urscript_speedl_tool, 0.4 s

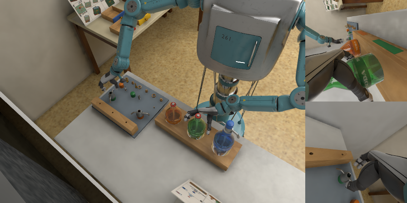R -349 1033 838, -1 100 0, -100 -1 -2, 57, tips 15 11 124, 23 83 125, 6 83 125. L 135 1044 562, -52 57 -63, 77 0 -64, 96, tips 16 20 119, 21 -113 120, 4 -114 121. Base. Camera 1896, -7 82 57, 100 9 0

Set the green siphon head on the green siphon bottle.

speedl(in_tool([-0.012, 0.025, 0.017, -0.01, -0.01, 0.02]), a=5) # right
rq_move(102) # right
set_thumb([0.000, 0.000, 0.000]) # right
set_index([0.000, 0.000, 0.000]) # right
set_middle([0.000, 0.000, 0.000]) # right
speedl(in_tool([0.000, 0.000, 0.000, 0.00, 0.00, 0.00]), a=5) # left
rq_move(0) # left
set_thumb([0.000, 0.000, 0.000]) # left
set_index([0.000, 0.000, 0.000]) # left
set_middle([0.000, 0.000, 0.000]) # left
set_base([0.000, 0.000, 0.000])
